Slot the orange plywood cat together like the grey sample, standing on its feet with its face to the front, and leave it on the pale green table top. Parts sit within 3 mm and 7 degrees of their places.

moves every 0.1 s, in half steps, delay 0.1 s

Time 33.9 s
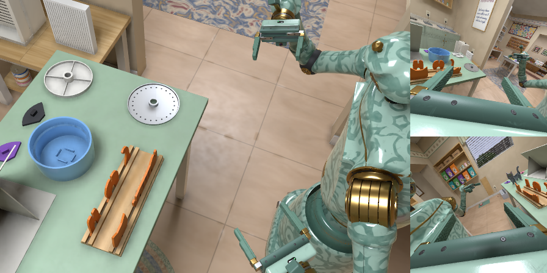C557 R566698449479507403408531523110e617755504 L547705333452507587586486549110e622756288

hold
B501501502
B504502506
B508505512
B512507519
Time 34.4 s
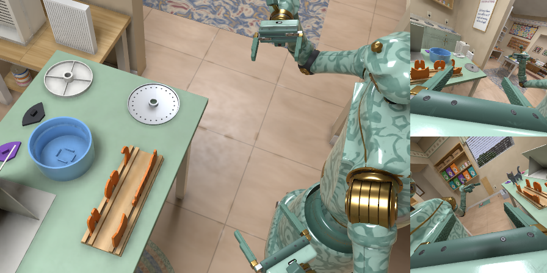C557 R564698448480507402407531522110e615755504 L547705332451507587586487550110e622756288

R499500498 L499500498 B515509524
B518512529
B521514534
B524515539
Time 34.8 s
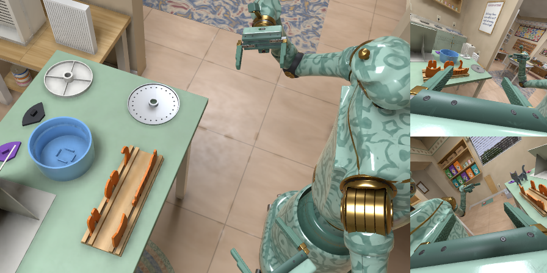C557 R552698438487507401406531514110e601755498 L544705321444507583582487556110e622756284

B526517542
L500500500 B528518544
R501498497 B529518545
B528519546
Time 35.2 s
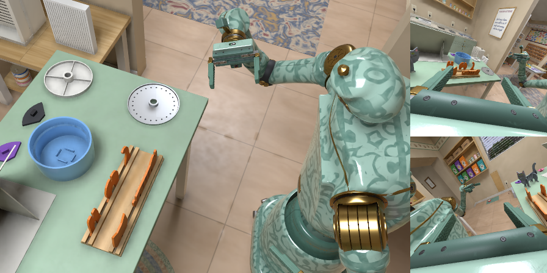C557 R531698418502507400405531500110e568755483 L540705301433507574572486568110e623756275

B528519546
B528518545
B527517543
B525516540
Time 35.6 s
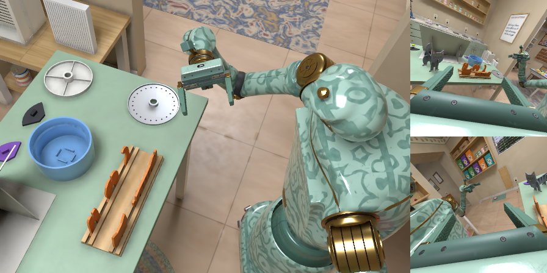C557 R515698397516507401406531487110e543755466 L539705282423507564563486577110e625756267

B523515536
B520513532
B517510527
B513508521
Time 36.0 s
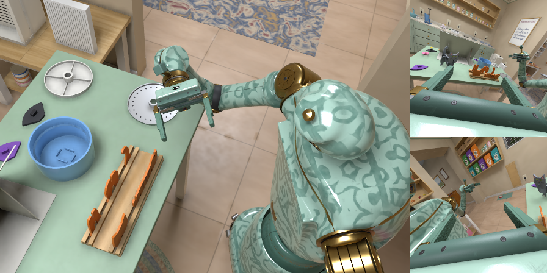C557 R506698381524507403407531479110e529755455 L540705269418507557555486582110e627756263

B509506515
B506504510
hold
hold
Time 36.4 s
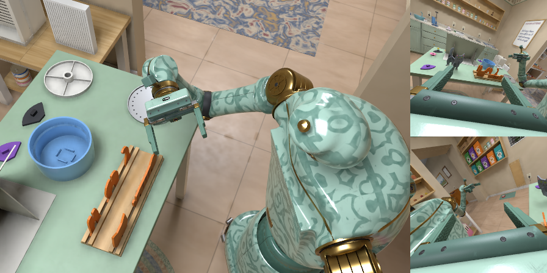C557 R502698374528507404408531475110e521755447 L541705264416507553552486584110e629756260

hold
hold
hold
hold
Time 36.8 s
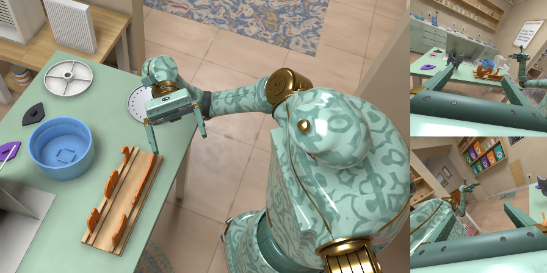C557 R502698374528507404408531475110e521755447 L541705264416507553552486584110e629756260

R485512492510502502460
R466528482521506505460
R450540475529510507460
R442546472534510509460
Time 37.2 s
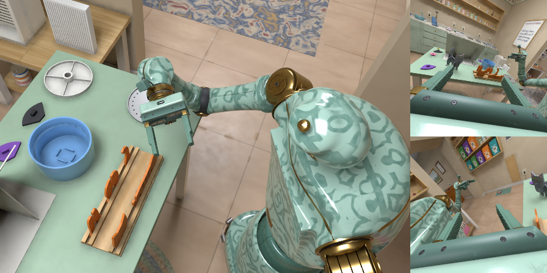C557 R496704371524520405407531483068e517750450 L541705264416507553552486584110e629756260

R438550472537512510468
R437552470537512510500
R436550473537512510500e465454489
R436550473537512510500
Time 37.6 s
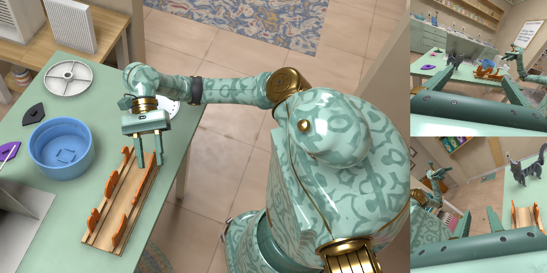C557 R484713365517543411404528496036e511741451 L541705264416507553552487584110e629756260

R436548473537512510500
R436548473539512509500
R436548473539512509500
R437548475537512510500
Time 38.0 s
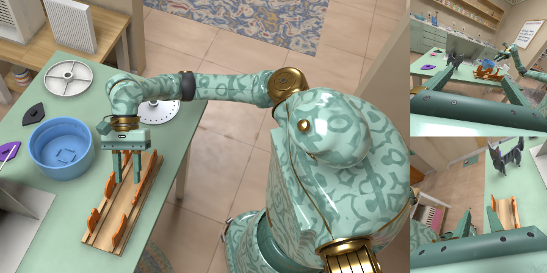C557 R468725358506569428403520512036e502728444 L541705264416507553552487584110e629756260

R437546475537512510500
R437544475537512510500
R440542477535512511500
R444540480533512512500
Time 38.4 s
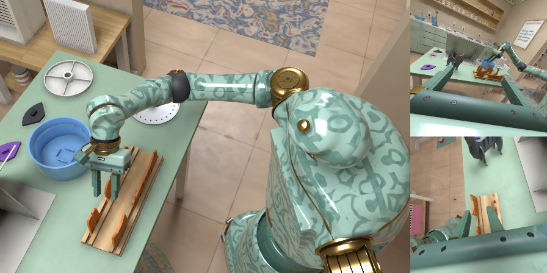C557 R456734354497584446403511522036e498720436 L541705264416507553552486584110e629756260

R456534485527510508500
R469526489519506506500
R482522492512504505500
R491518496506502503500
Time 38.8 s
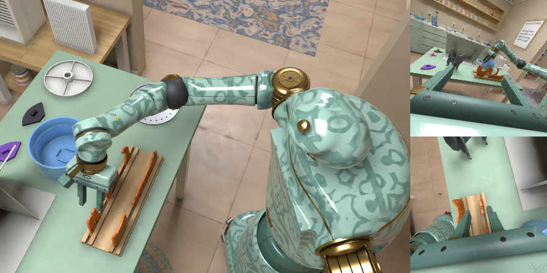C557 R447741351490592462404502529036e495713426 L541705264416507553552486584110e629756260

R495512498
R497508499
hold
hold
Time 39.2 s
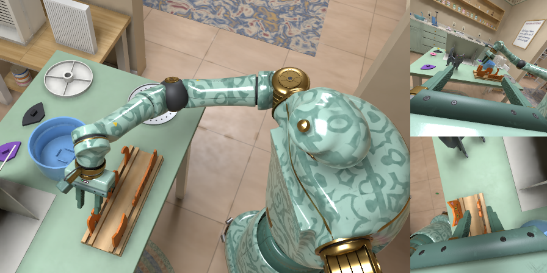C557 R446744350489593464404501529036e495714424 L541705264416507553552486584110e629756260

hold
hold
R501522502e504520498
R503546501501500502500
R502560499
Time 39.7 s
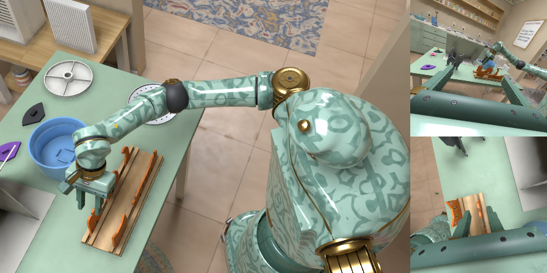C557 R446749350489593464404500529036e496717424 L541705264416507553552486584110e629756260

R500562500
R501550502
R503534501
R501518502
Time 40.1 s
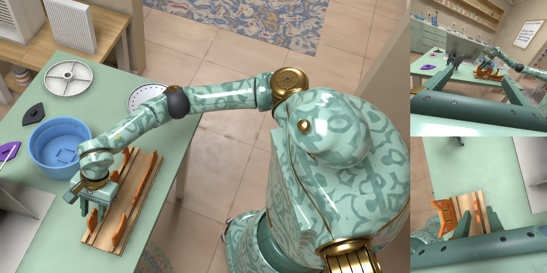C557 R446759350489593464404500529036e497722424 L541705264416507553552486584110e629756260

R501510502
hold
hold
hold
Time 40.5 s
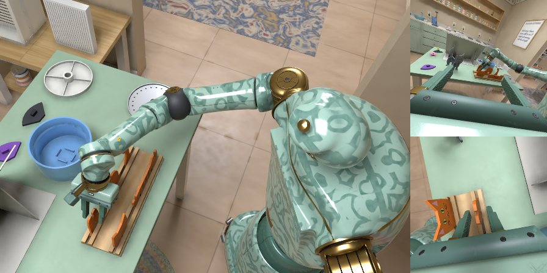C557 R446761350489593464404500530036e498724424 L541705264416507553552486584110e629756260

hold
hold
R502498499
hold
hold
R500498500
hold
R500498500500500500464
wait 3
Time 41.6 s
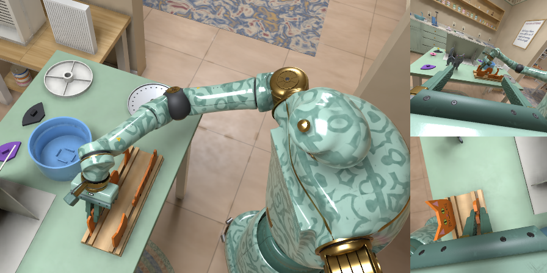C557 R446761350489593464404500530006e498724424 L541705264416507553552486584110e629756260

hold
hold
R503484501
R501466502
R501448506500502500500
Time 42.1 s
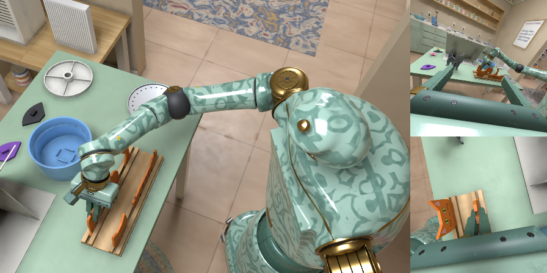C557 R446759350489593464404500529005e498723424 L541705264416507553552486584110e629756260

R501434515500504500500
R500420534500510500500e493464524
R500416550500516500500e495464537
R499428566502520499500e499468548
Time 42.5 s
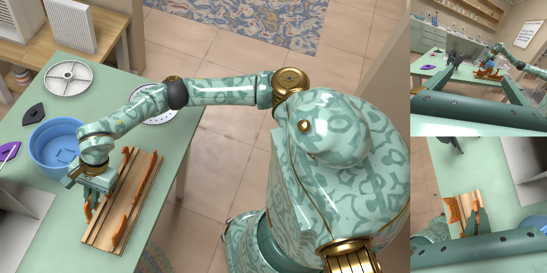C557 R446744355486593465406499535005e496717428 L541705264416507553552486584110e629756260

R499444578501522497500
R499468591499528498500
R498488603500530500500
R498498607500532500500
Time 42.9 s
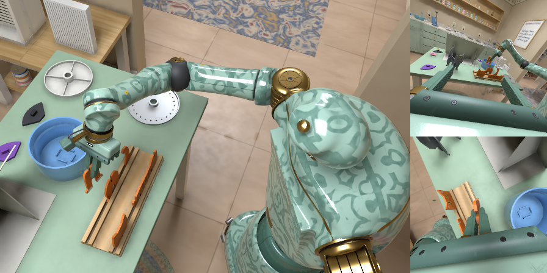C557 R446734373480593468414500552005e497712441 L541705264416507553552486584110e629756260

R498498607501532497500
R499500609501532497500
R499500609500532500500e536508567
R499500609500534500500e538508563
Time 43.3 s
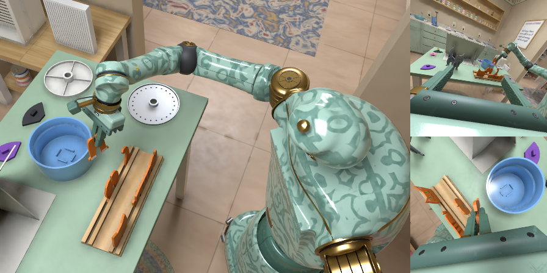C557 R445734399473593474431500573005e505713461 L541705264416507553552486584110e629756260

R499500609502534499500e538502559
R501500608502532499500
R501504604502530499500
R500514593500528500500
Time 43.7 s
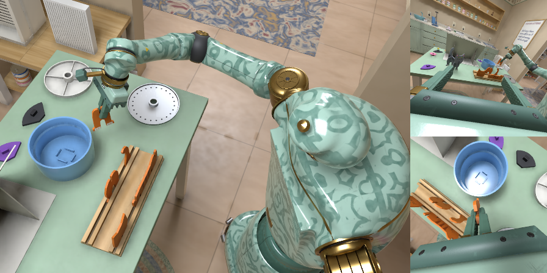C557 R445734420468593481449500586005e512714471 L541705264416507553552486584110e629756260

R499530580500524500500
R499552571500522500500
R500570568502520499500
R501572561502518499500
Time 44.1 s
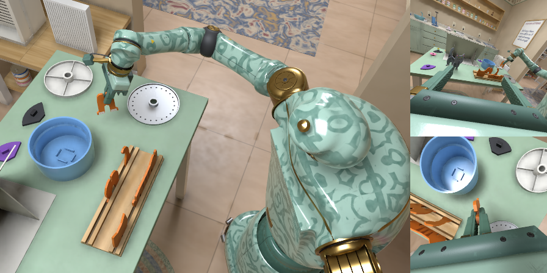C557 R445743437465593486465501594005e520716480 L541705264416507553552486584110e629756260

R501562554501516502500
R502548542501512502500
R503538530500510500500
R501528520
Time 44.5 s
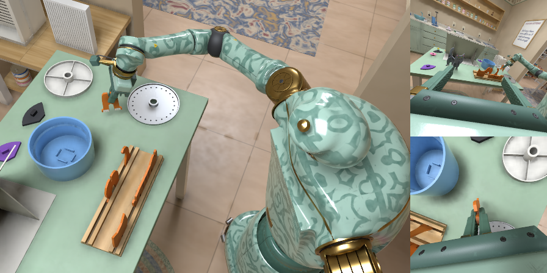C557 R445756448464593491476500597005e528720485 L541705264416507553552487584110e629756260

R500522513500504500500
R501514506
R501506502
hold
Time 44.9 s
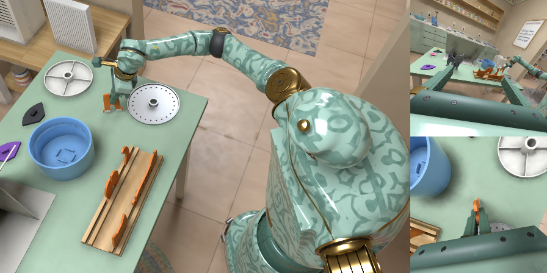C557 R445760450464593492478500598005e529721485 L541705264416507553552487584110e629756260

R501500502
hold
hold
hold
R499510498
